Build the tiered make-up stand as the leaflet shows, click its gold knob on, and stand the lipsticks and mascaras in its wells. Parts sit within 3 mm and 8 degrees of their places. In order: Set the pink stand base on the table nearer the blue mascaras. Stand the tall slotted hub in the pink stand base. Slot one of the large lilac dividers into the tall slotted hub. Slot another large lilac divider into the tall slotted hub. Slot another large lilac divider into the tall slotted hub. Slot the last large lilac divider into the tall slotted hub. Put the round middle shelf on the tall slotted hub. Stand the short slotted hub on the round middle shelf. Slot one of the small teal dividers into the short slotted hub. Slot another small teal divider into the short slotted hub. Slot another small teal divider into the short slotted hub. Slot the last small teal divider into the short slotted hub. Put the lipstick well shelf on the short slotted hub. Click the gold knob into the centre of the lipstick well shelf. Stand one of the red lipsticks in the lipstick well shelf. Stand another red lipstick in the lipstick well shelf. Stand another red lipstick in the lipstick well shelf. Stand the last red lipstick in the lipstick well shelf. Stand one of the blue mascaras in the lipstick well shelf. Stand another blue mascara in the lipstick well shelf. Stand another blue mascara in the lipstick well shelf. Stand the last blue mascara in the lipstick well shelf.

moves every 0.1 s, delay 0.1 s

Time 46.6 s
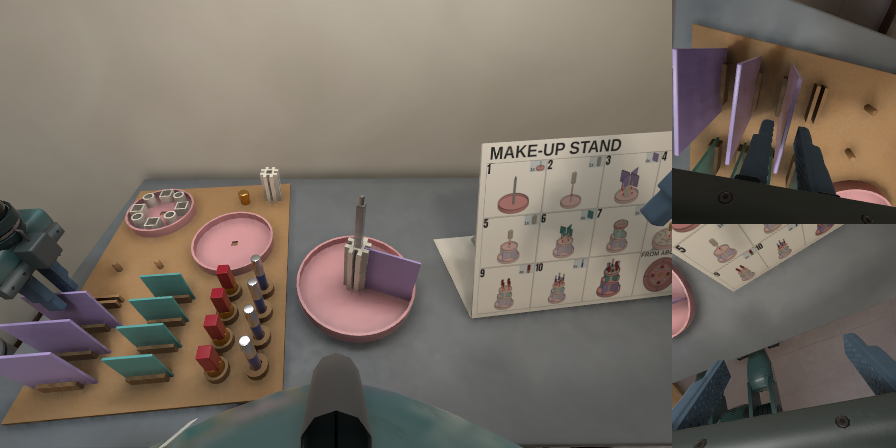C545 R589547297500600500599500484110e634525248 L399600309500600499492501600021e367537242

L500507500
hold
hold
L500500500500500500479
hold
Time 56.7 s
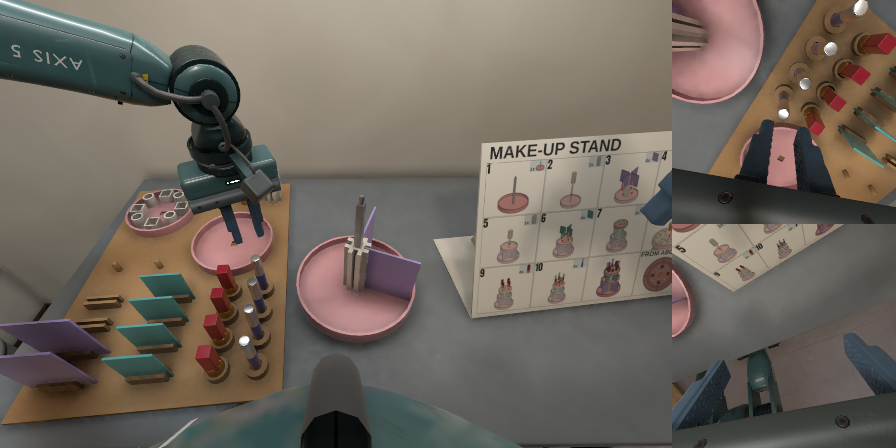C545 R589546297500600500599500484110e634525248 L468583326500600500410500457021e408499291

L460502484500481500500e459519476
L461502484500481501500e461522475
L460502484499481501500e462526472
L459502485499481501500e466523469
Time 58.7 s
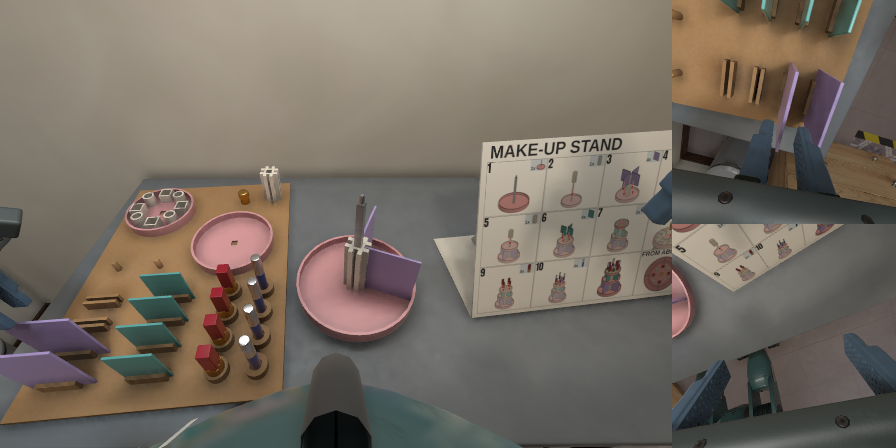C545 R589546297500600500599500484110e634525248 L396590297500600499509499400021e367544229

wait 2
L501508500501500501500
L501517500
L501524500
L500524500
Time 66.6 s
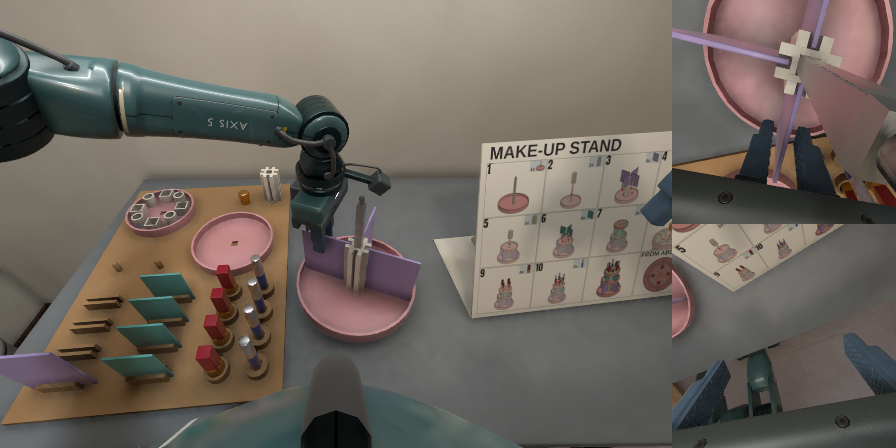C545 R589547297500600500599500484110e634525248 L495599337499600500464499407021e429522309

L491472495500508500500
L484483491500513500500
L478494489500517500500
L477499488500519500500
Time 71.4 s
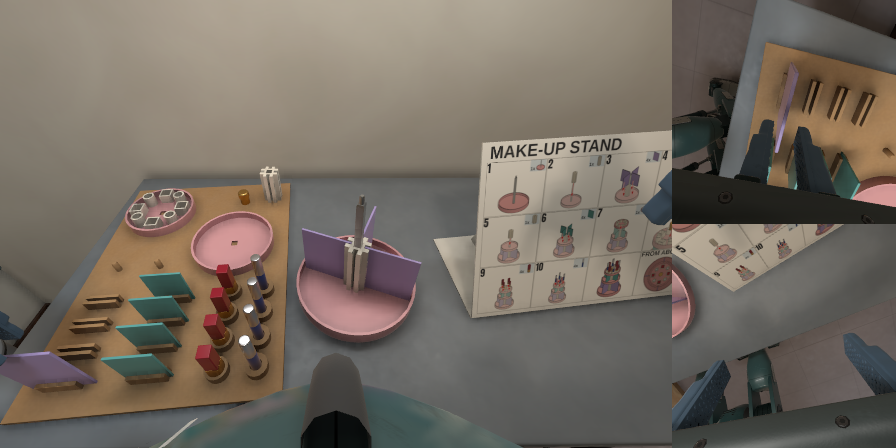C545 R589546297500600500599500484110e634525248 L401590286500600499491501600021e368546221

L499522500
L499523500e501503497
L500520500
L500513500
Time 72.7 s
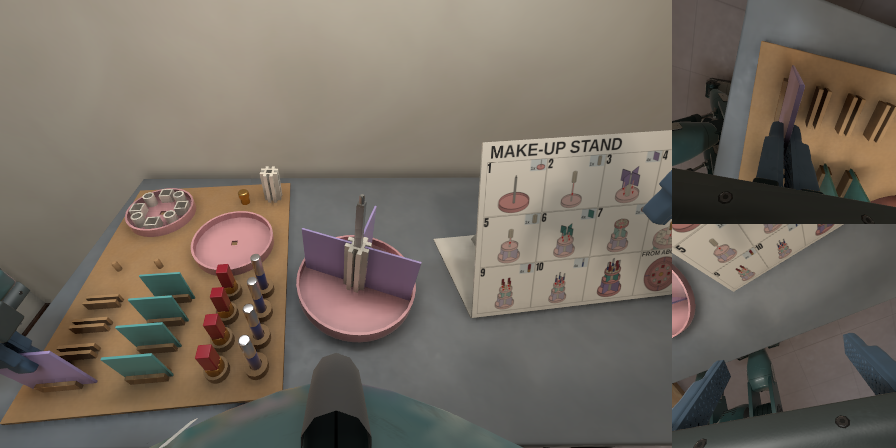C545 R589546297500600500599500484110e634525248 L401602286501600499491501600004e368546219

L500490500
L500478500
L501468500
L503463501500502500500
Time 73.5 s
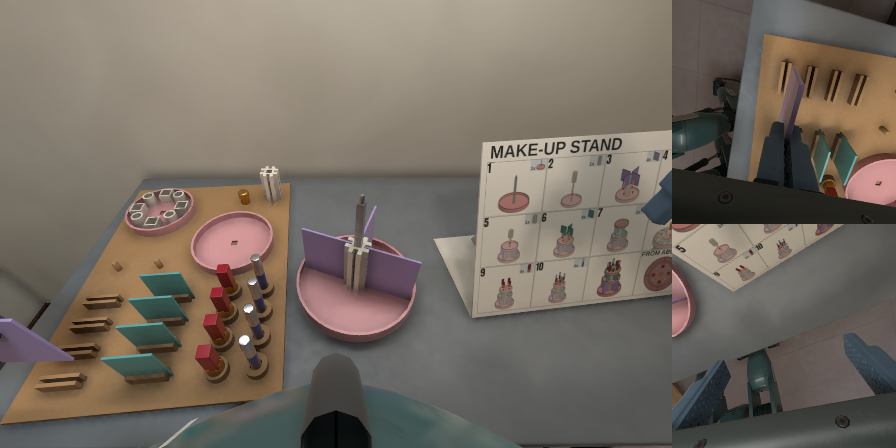C545 R589546297500600500599500484110e634525248 L406579288501600500500500600003e367544225

L532485509500519500500
L533492509500519500500
L534496509500519500500
L534497509500519499500e506478533
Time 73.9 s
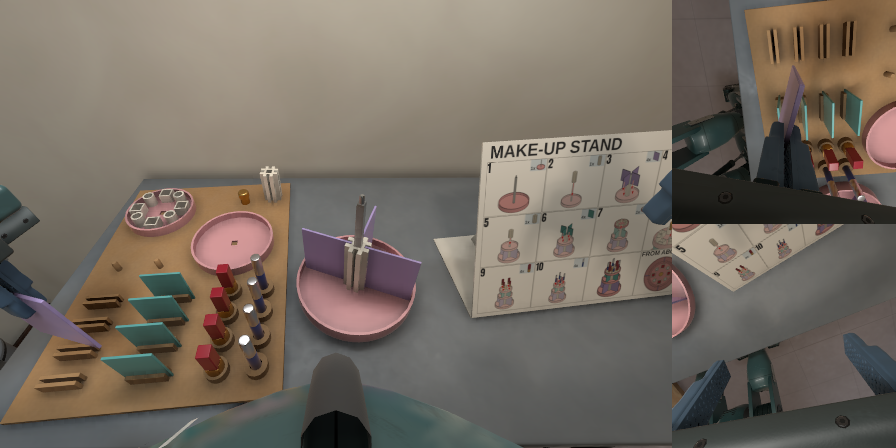C545 R589546297500600500599500484110e634525248 L419574291500600499527501596003e366536240

L534497509500519499500e507478533
L532497509500518500500e510479534
L533498509500519500500
L533497510501519499500
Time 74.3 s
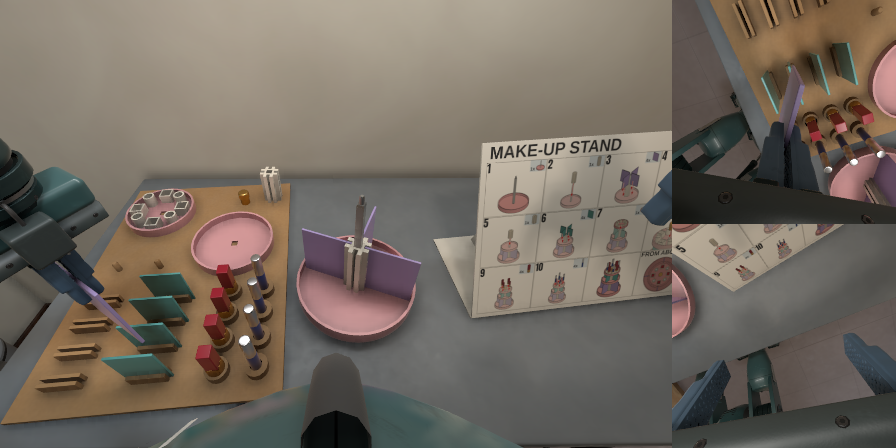C545 R589546297500600500599500484110e634525248 L434573295499600499553501585003e370527255

L533496509500519499500
L532496509500518500500
L533497509500518500500
L534497509500519499500e524485531
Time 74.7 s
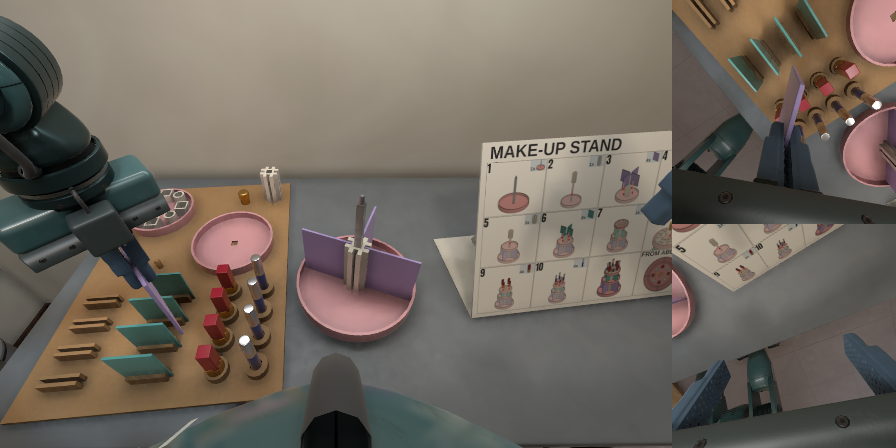C545 R589546297500600500599500484110e634525248 L448571299499600499574501567003e377520270

L533497509500519499500e525485528
L533496509501519500500
L533496509501519500500
L533497509500518500500
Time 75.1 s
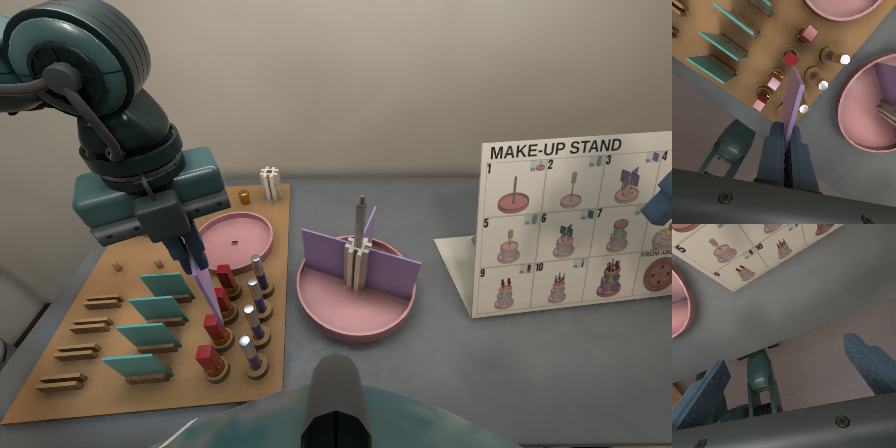C545 R589546297500600500599500484110e634525248 L462570303499600499590501544003e388514283

L533497509500519499500
L532497509500519499500
L532496509500518500500
L533497509500518500500e531495518
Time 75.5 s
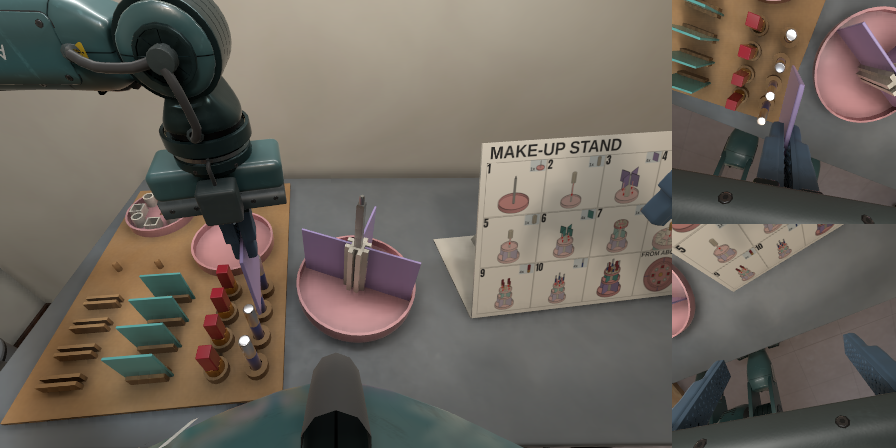C545 R589546297500600500599499484110e634525248 L476569307500600499598500517003e401512293

L533497509501519500500
L533497509501519499500
L532497509500518499500
L532497509500518500500
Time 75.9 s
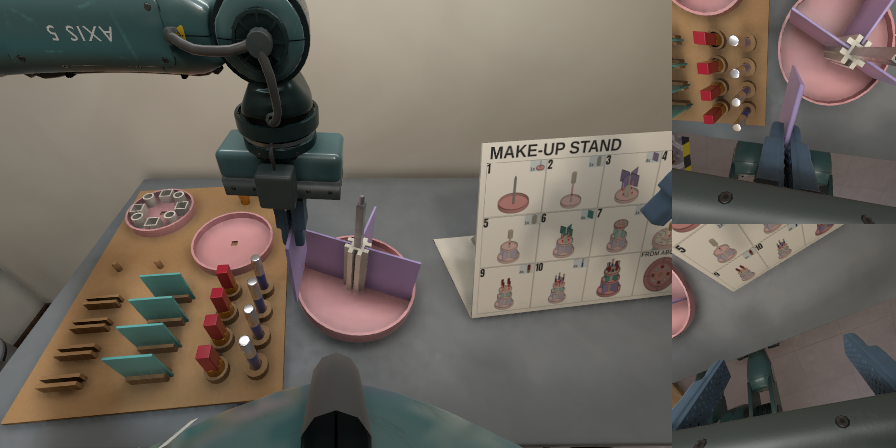C545 R589546297500600500599500484110e634525248 L490567311500600499599500490003e414511301

L531497508501517500500
L528499507501516500500
L518505505500511500500
L508510503500505499500
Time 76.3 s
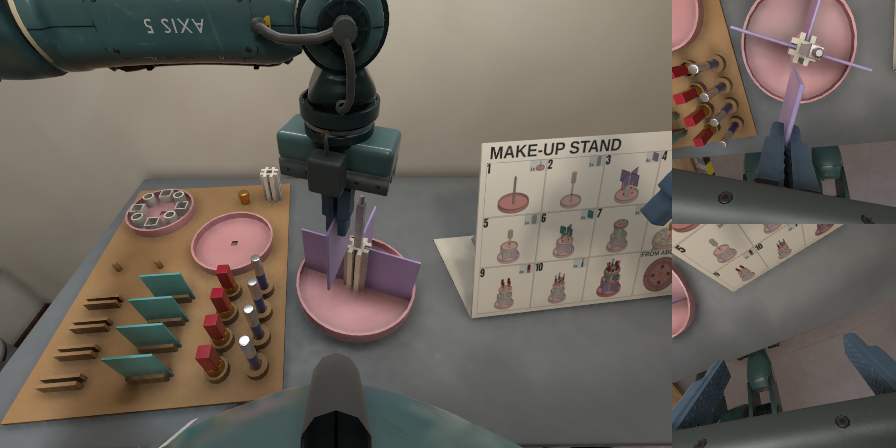C545 R589546297500600500599500484110e634525248 L502567314499600500594501466003e427512305

L502508501
L500503500500500500500
hold
hold
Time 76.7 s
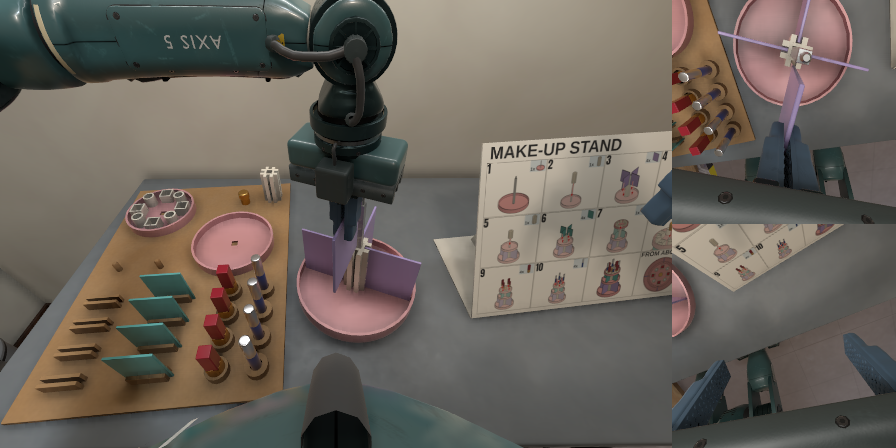C545 R589546297500600500599500484110e634525248 L503569315499600500593500464003e429514306

L500500500
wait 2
L500505500
L500510500e500501500
L500511501
L501508501
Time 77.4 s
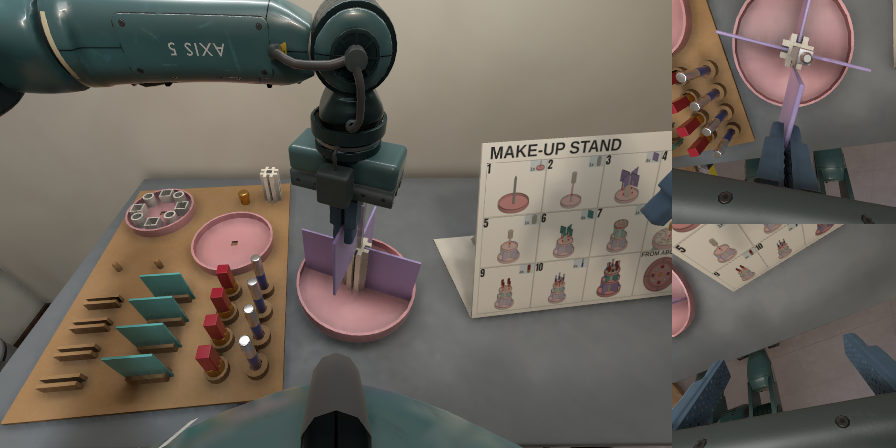C545 R589546297500600500599500484110e634525248 L504571315499600499593500464003e429514307

L501510500
L500513500
L500521501
L500529501
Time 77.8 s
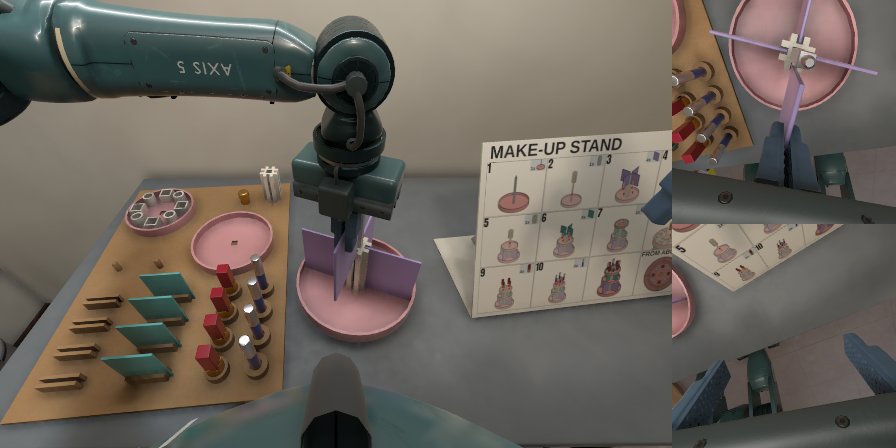C545 R589546297500600500599500484110e634525248 L504575315499600499593500464003e430516307

L500534501
L501533502
L501528501
L500523501
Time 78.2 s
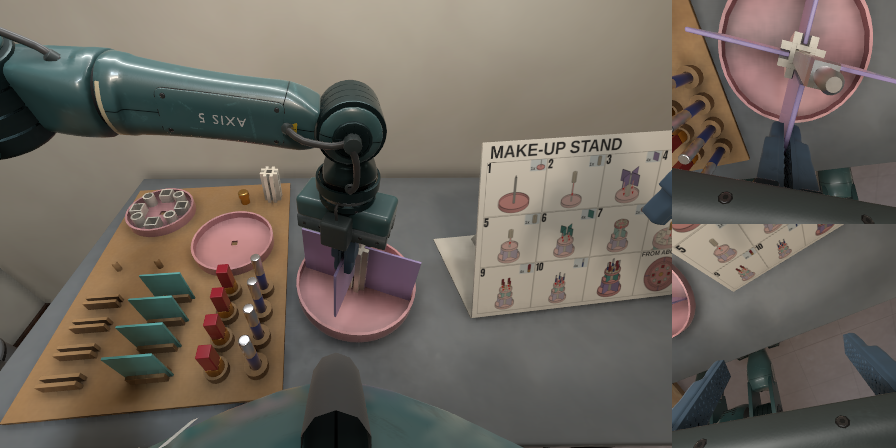C545 R589546297500600500599500484110e634525248 L504589315499600499593500464003e430523309

L500518500
L500516500
L500512500
L500508500
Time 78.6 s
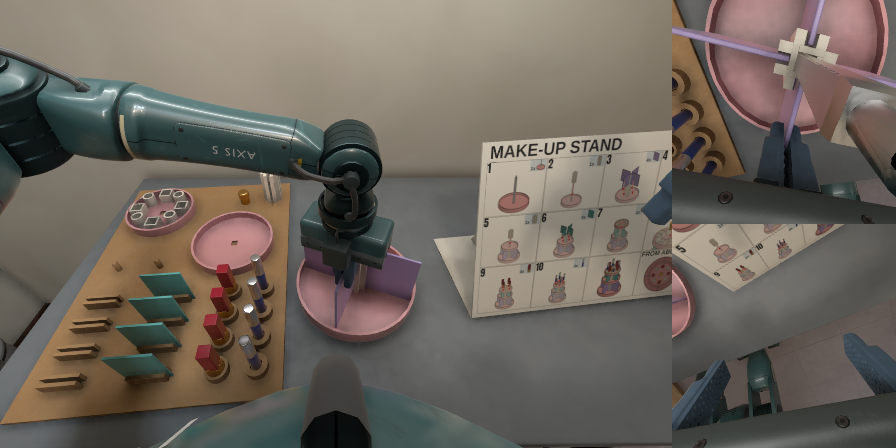C545 R589546297500600500599500484110e634525248 L504598316499600499593500464003e431528310

L500504500
hold
hold
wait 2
L500501500500500500518
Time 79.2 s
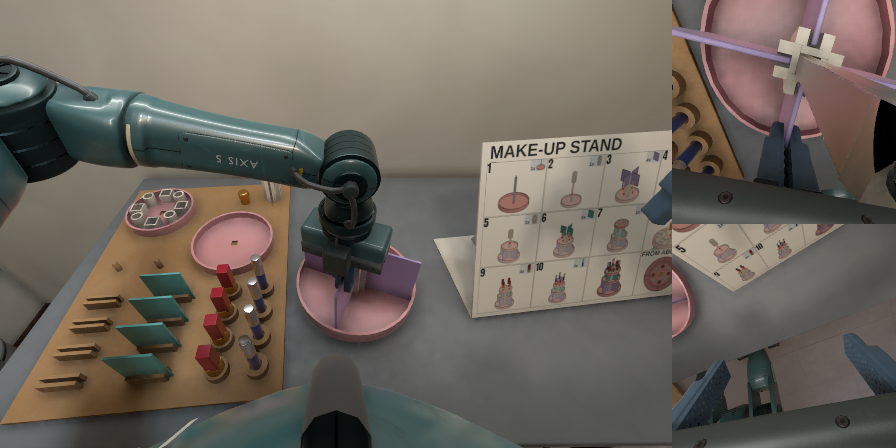C545 R589546297500600500599500484110e634525248 L504600316499600499593500464003e431529310

hold
hold
hold
L500494500
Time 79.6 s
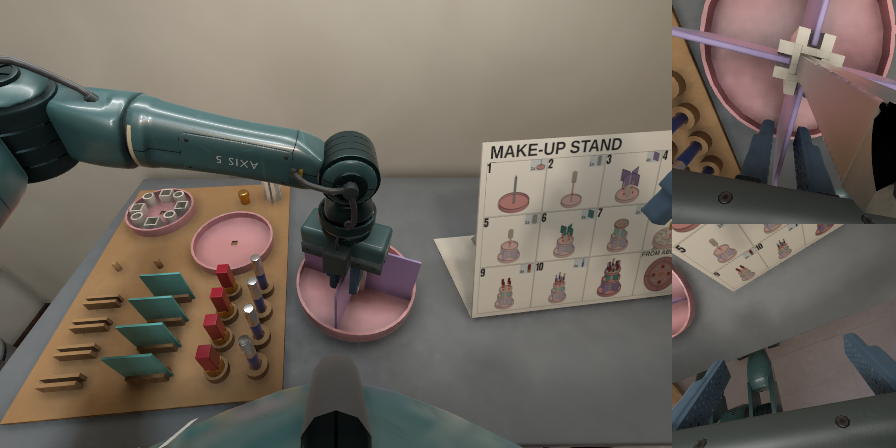C545 R589546297500600500599500484110e634525248 L504600316499600499593500464021e431529310

L500484500
L499472501e497482497
L496462504
L489465511500497500500
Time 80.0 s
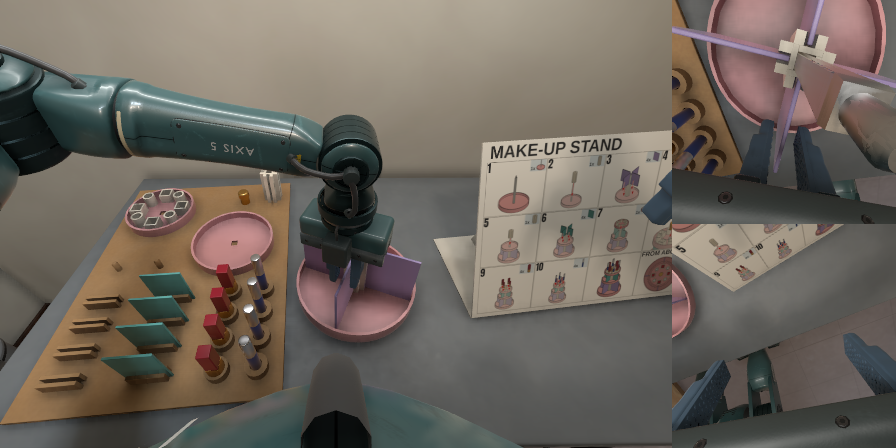C545 R589546297500600500599500484110e634525248 L504594316499600499593500464021e431525309

L479476522500494500500
L471491531500492500500
L466503537500491500500
L464511540500491500500
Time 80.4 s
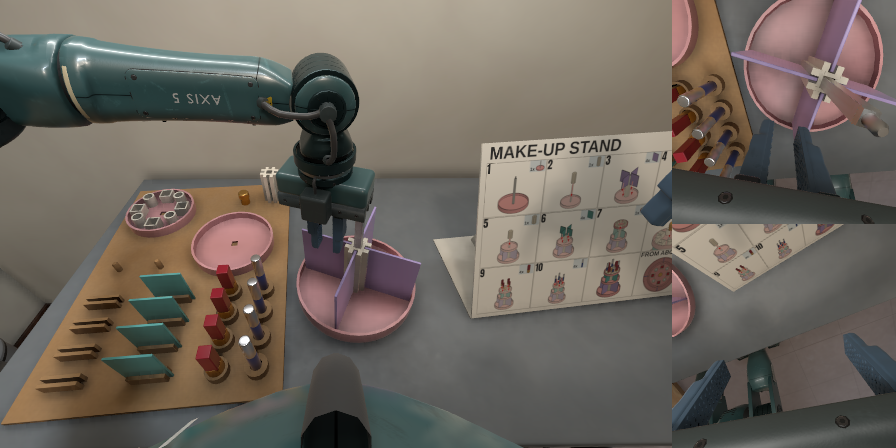C545 R589547297500600500599500484110e634525248 L496584324500600500596500471021e423521307

L463513540500491500500
L464513539500491500500
L464513539501490500500
L467517536501491501500
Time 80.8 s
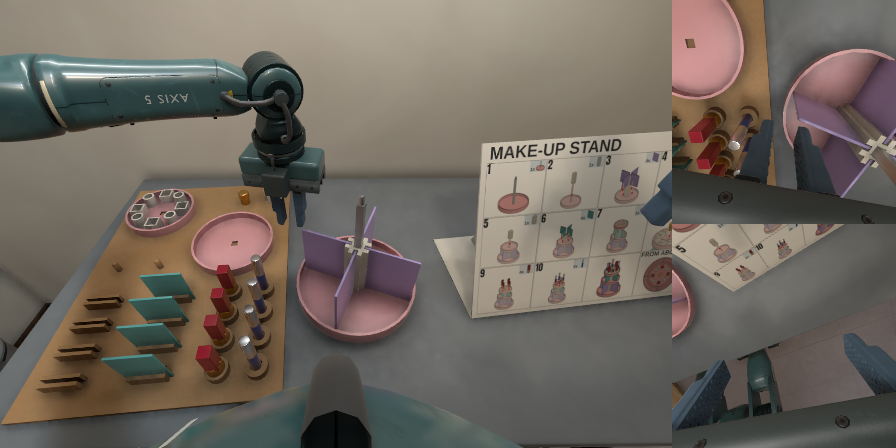C545 R589547297500600500599500484110e634525248 L480589341500600499599500484021e415526305

L471524531500492501500e497511500
L479531522500495500500e499513501
L487536514501497500500
L493533508501498500500
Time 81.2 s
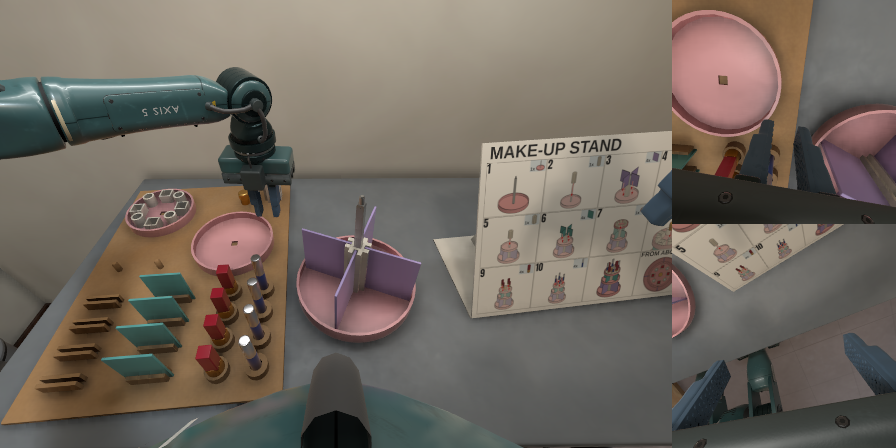C545 R589546297500600500599500484110e634525248 L469596353499600499600500495021e413531305

L498525503
L500515501
L501506500
hold
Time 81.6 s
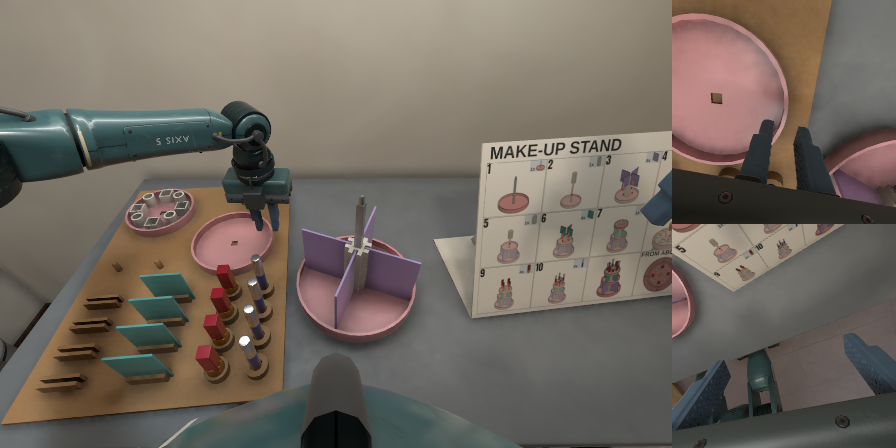C545 R589546297500600500599500484110e634525248 L466609356500600499600500497021e414537306

L500500500
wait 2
L500508499
L500515499
L500521499
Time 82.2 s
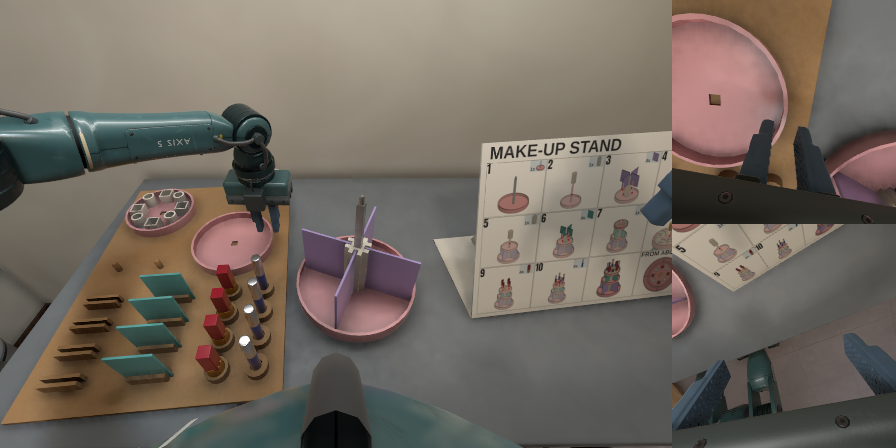C545 R589546297500600500599500484110e634525248 L466610356500600500600500497021e414537306

L500521500500500501500
L500519500
L501513500
L500507500
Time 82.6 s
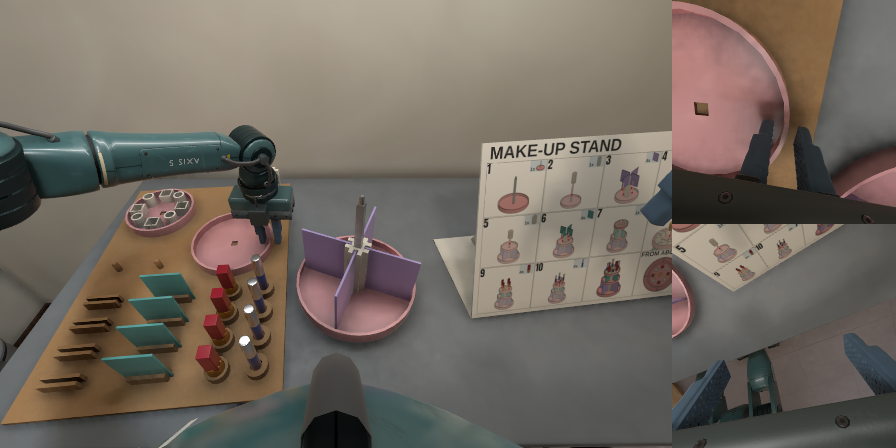C545 R589546297500600500599500484110e634525248 L466619356499600499600501497021e415542306

hold
hold
L500500500500500500479
hold
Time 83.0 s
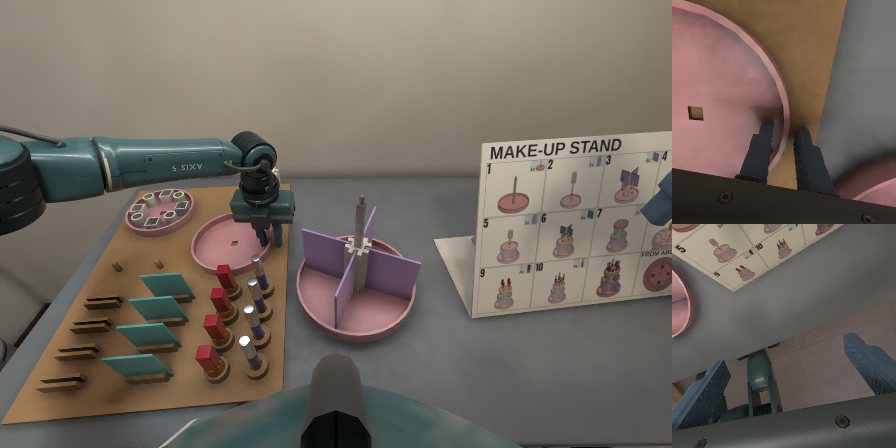C545 R589546297500600500599500484110e634525248 L466621356499600499600501497021e416543306

hold
hold
hold
hold
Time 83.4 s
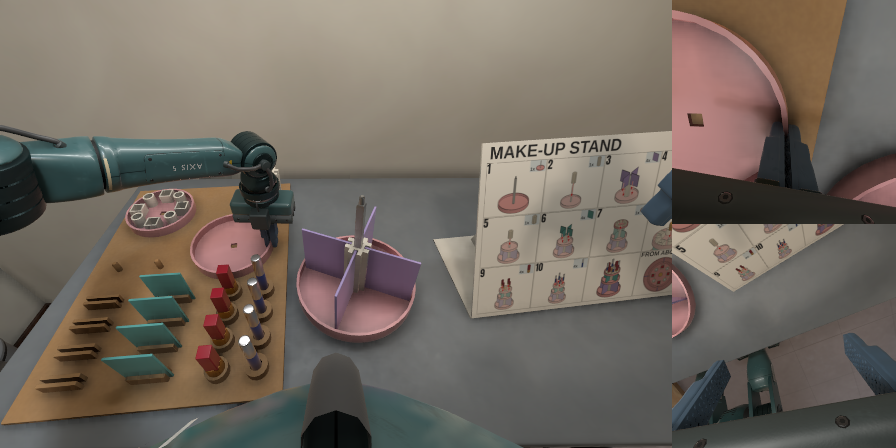C545 R589546297500600500599500484110e634525248 L466621356499600499600501497002e416543306

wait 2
L500490500
L500479500
L500469501
L500465499
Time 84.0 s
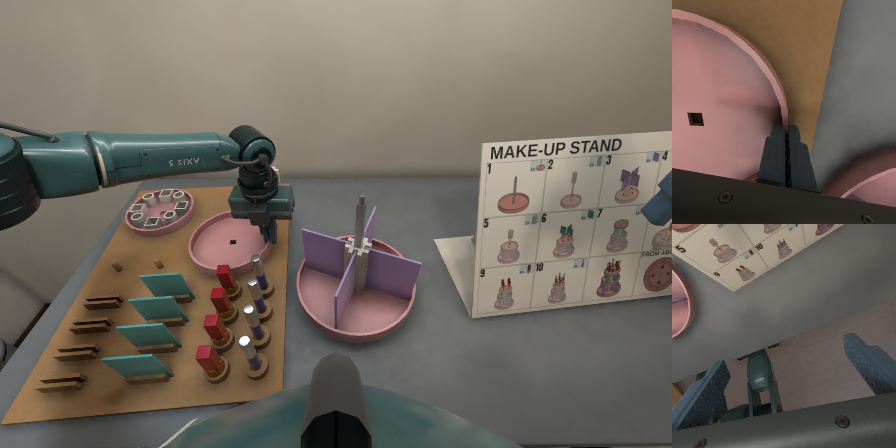C545 R589546297500600500599500484110e634525248 L466617356499600500600501497002e415541306

L501462499
L501461500
L503462498500501500500
L507461496500502500500e501479498
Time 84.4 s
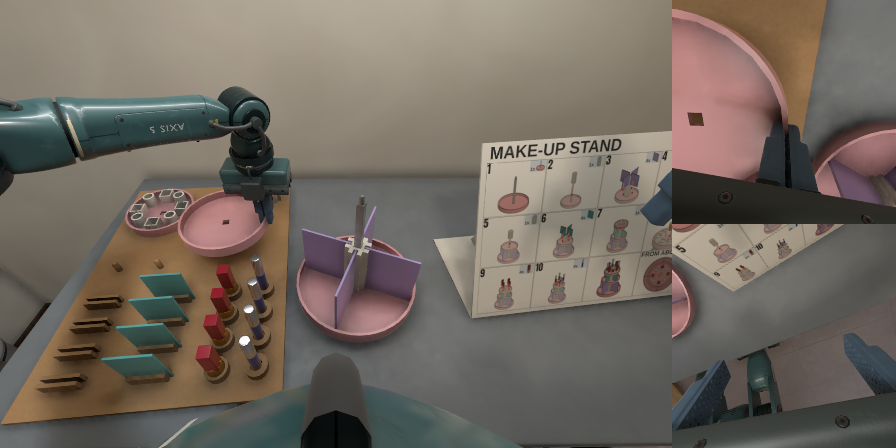C545 R589546297500600500599500484110e634525248 L466604356499600500600501497002e413533305

L512461493500503500500e505477499
L517461490500504501500
L522463487500505501500
L527465484499506500500
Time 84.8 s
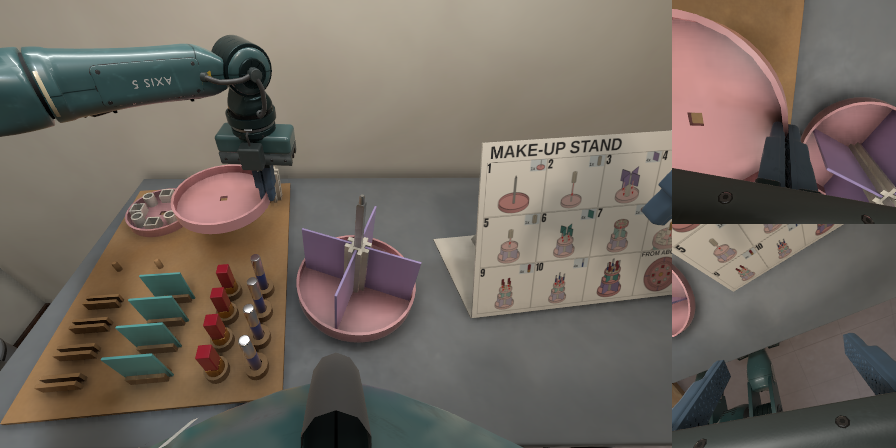C545 R589546297500600500599500484110e634525248 L470587354500600500600500494002e414524305

L533470480499508500500
L538474478500509500500
L541478477500509500500
L542479476500509500500
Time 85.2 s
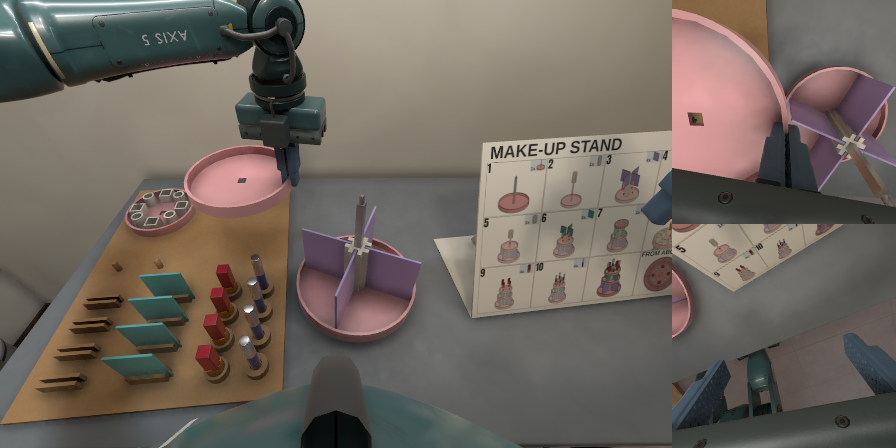C545 R589546297500600500599500484110e634525248 L485572345500600500598500482002e421518305

L544480475500510500500
L543480475500510500500
L543480475500509500500e534485499
L542480475500509500500
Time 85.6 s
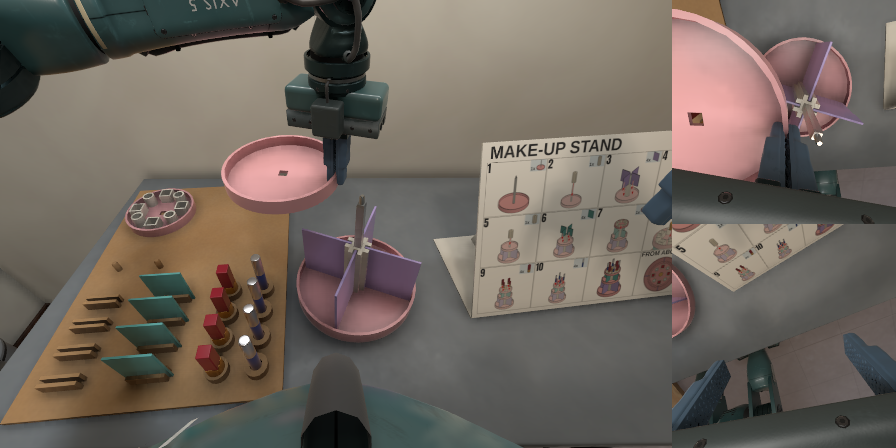C545 R589546297500600500599500484110e634525248 L503563335500600500595500469002e434513307

L543480475500509500500
L540484477500509500500
L533496481500508500500
L523508487500506500500
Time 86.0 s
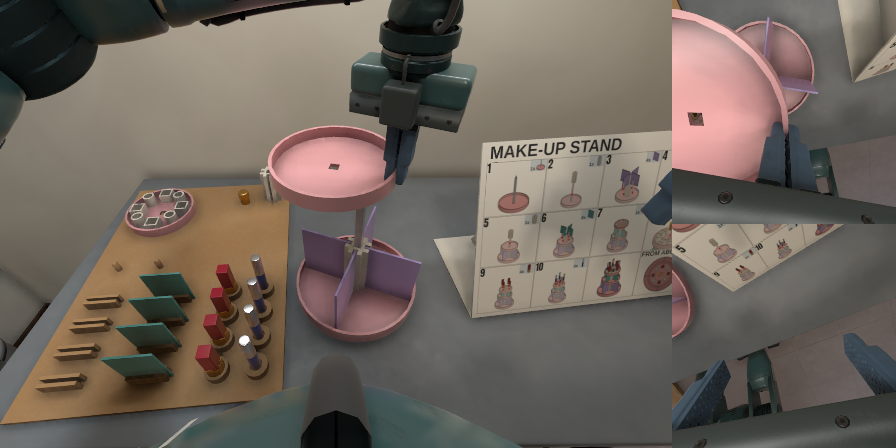C545 R589546297500600500599500484110e634525248 L521555324500600499590500456002e449508305

L513515493
L505516497
L500510499
hold
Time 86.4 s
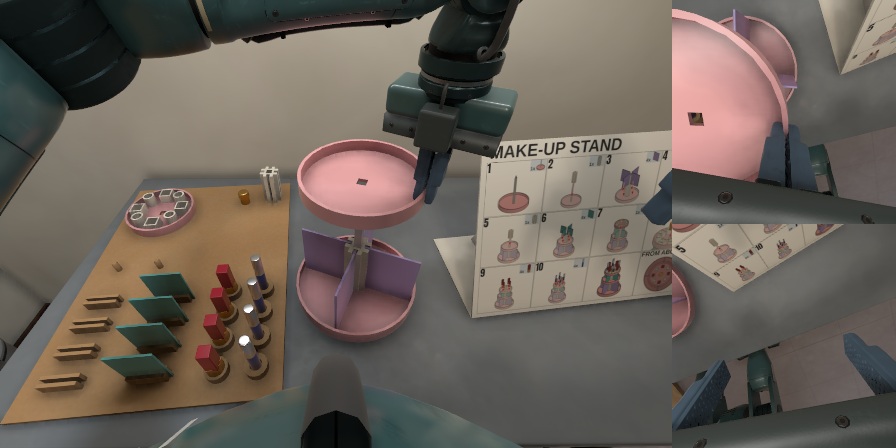C545 R589546297500600500599500484110e634525248 L528560321500600499587500452002e454510306

hold
L500500500
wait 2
L500503500501503501500
L500508499502506501500
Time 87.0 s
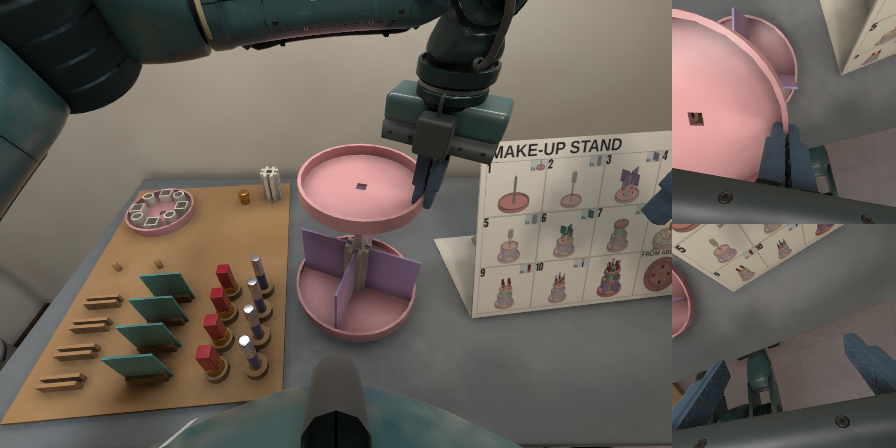C545 R589546297500600500599500484110e634525248 L528561321500600499587500451002e454511306

L500511499502505501500
L499512499
L499512500
L500510500
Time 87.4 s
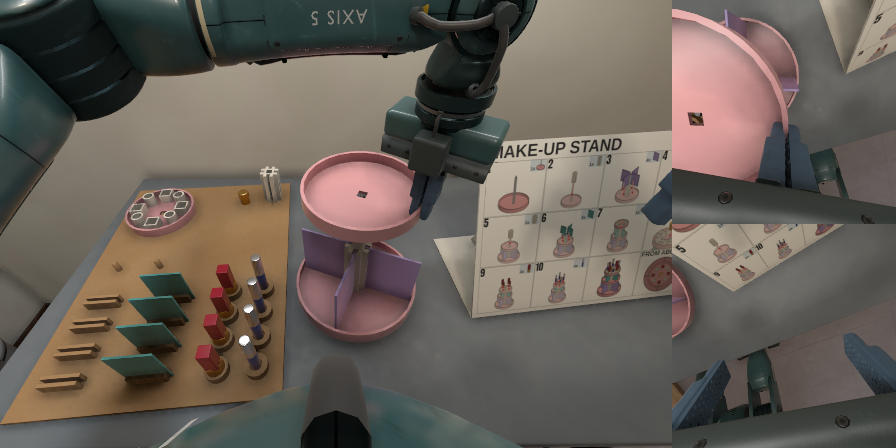C545 R589546297500600500599500484110e634525248 L528566320499600502584502446002e454513307

L500508500
L500506500
L500506500
L500506500
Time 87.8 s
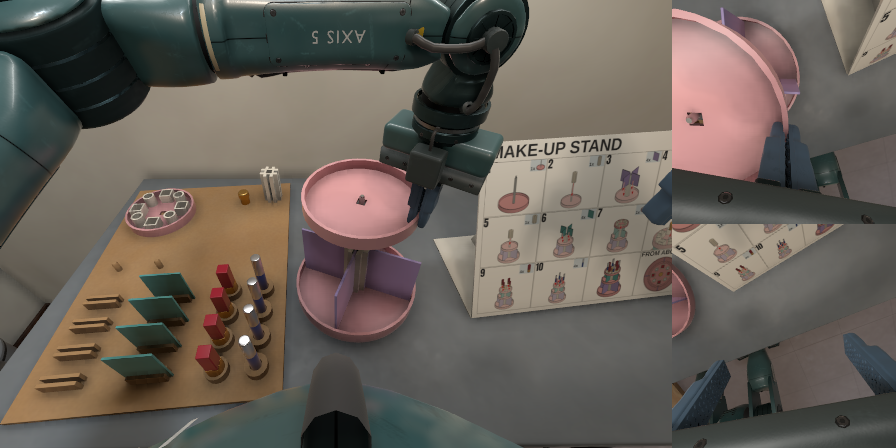C545 R589546297500600500599500484110e634525248 L528569320499600502585502447002e454514307

hold
hold
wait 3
L500500500
L500497500
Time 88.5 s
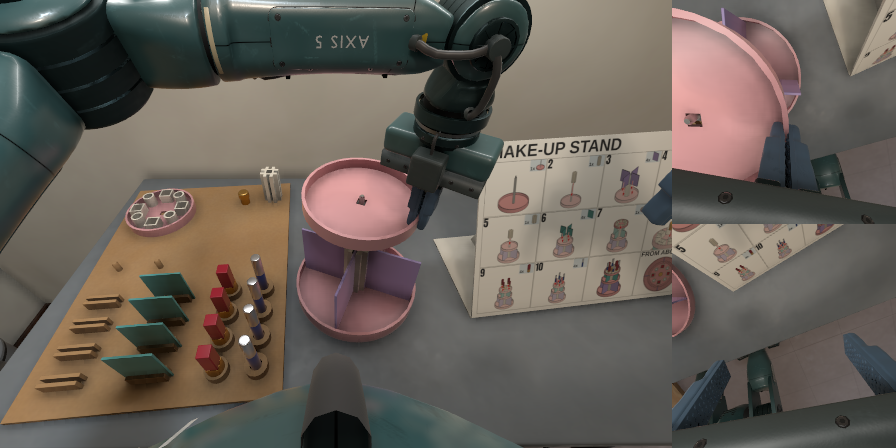C545 R589546297500600500599500484110e634525248 L528570321498600503584503447002e455514307

L500494500
L500493500
hold
hold
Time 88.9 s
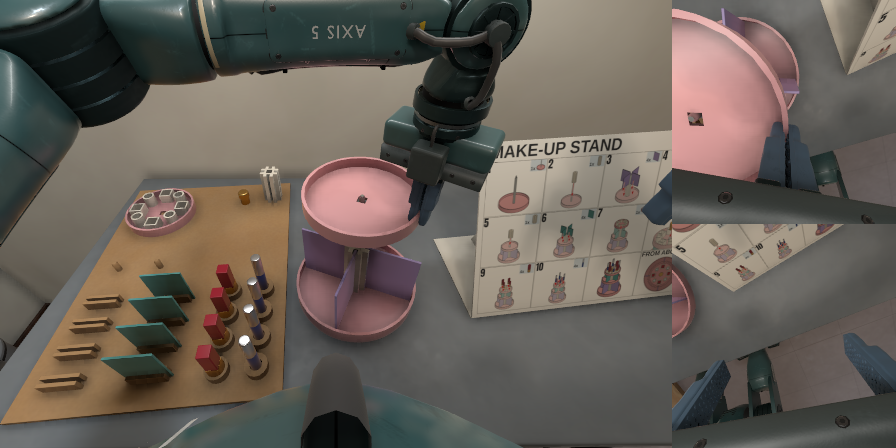C545 R589546297500600500599500484110e634525248 L528568320499600501585501447002e454514307

hold
L500502501499500501500
L500505502499501501500
L500506501
L500505500
